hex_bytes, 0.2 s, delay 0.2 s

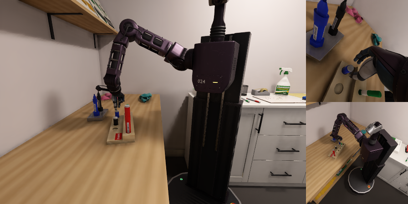R -218 265 827, 0 100 0, 1 0 100, 33, tips 12 16 104, 20 62 105, 5 62 105, -8 34 56, -18 33 50. Base. Camera 1146, 0 27 96, 100 0 0

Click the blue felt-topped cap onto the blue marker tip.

8078028B58008008009EC80D8287F48007E87FA8007F37FA800800800800800800800800800
